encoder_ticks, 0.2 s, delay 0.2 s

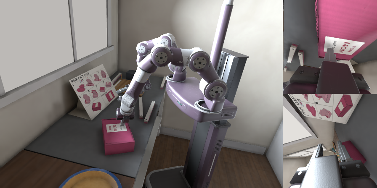R joints 40 36 65 93 -55 -88 81, 434 -263 956, 95 27 -17, -18 1 -98, 50. L joints -19 38 37 83 67 24 45, 446 -32 893, 6 -42 -91, 100 0 7, 0. Torso joints 779. Base. Camera 618 856 1529, -27 -86 -44, -96 26 7
2500,2458,2787,3107,1425,1044,2975,50,1836,2481,2471,2992,2813,2326,2556,0,779,0,0,2048

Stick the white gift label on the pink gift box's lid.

2499,2459,2787,3106,1426,1044,2976,50,1834,2491,2482,2980,2827,2323,2542,0,779,0,0,2048
